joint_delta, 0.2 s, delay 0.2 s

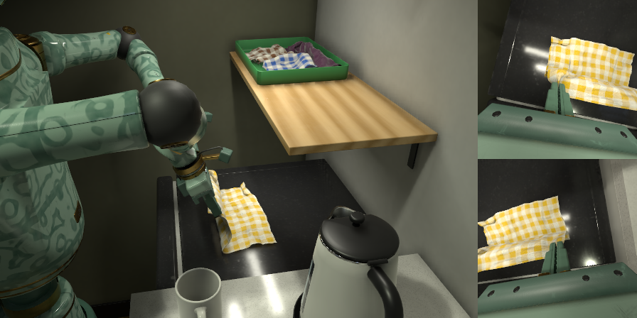R joints 103 5 -123 102 -133 72 88, 450 -3 118, 38 0 -93, -1 -100 -1, 2. L joints 92 48 -115 121 71 -75 -73, 444 206 105, 38 0 -92, 0 -100 1, 2. Torso joints 406. Base. Camera 348 -768 679, 18 86 -48, 98 -21 -1

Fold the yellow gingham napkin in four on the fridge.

R501491493560451531565498 L485515488554457468558499 B500500500
